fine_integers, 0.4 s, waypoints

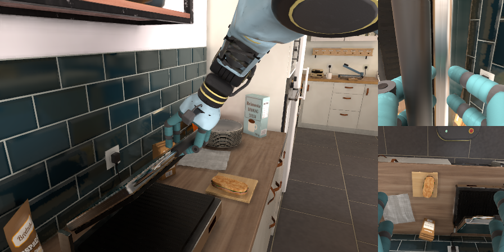R 375 -177 554, 0 0 -100, 0 100 0, 112, tips 19 -66 131, 19 66 131, -19 66 131, -19 -66 131. L 573 84 310, 54 -3 -84, 84 -4 54, 12, tips 19 15 131, 19 -13 131, -19 -13 131, -19 15 131. Camera 342 596 540, 36 -88 -31, -93 -37 -1
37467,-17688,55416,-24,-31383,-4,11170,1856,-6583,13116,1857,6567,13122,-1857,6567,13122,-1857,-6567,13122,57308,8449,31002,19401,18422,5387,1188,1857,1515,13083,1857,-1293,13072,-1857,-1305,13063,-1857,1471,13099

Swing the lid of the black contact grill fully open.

37109,-17698,55522,-14,-31417,-8,11170,1856,-6583,13117,1857,6567,13123,-1857,6567,13123,-1857,-6567,13123,65431,7987,37423,18066,17125,6992,513,1857,1520,13080,1857,-658,12802,-1857,-664,12797,-1857,1527,13153
